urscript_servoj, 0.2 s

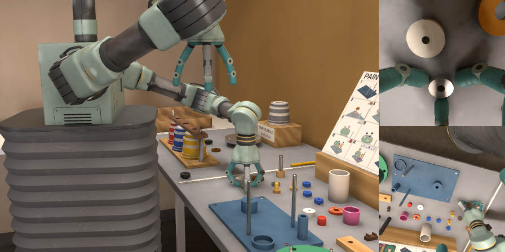R joints 117 42 -78 122 -102 129 131, 342 -172 369, 0 0 -100, 0 100 0, 142, tips 0 -82 147, 71 41 147, -71 41 147. L joints 66 22 -83 94 -147 109 61, 483 74 -1, 0 0 -100, 90 43 0, 34, tips 0 24 132, 22 -13 132, -22 -13 132. Torso joints 386. Base. Camera 274 -1147 473, 3 98 -21, 100 -3 -2
servoj([2.0463, 0.7251, -1.3642, 2.1360, -1.7860, 2.2497, 2.2803]) # right
rq_move(0) # right
set_thumb([0.000, -0.082, 0.147]) # right
set_index([0.071, 0.041, 0.147]) # right
set_middle([-0.071, 0.041, 0.147]) # right
servoj([1.1507, 0.3895, -1.4434, 1.6489, -2.5711, 1.8942, 1.0729]) # left
rq_move(194) # left
set_thumb([0.000, 0.024, 0.132]) # left
set_index([0.022, -0.013, 0.132]) # left
set_middle([-0.022, -0.013, 0.132]) # left
set_torso([0.386])
set_base([0.000, 0.000, 0.0000])

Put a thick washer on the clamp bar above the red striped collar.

servoj([1.1494, 0.3891, -1.4433, 1.6474, -2.5704, 1.8936, 1.0721]) # left
rq_move(204) # left
set_thumb([0.000, 0.021, 0.133]) # left
set_index([0.019, -0.011, 0.133]) # left
set_middle([-0.019, -0.011, 0.133]) # left
set_base([0.000, 0.000, -0.0002])
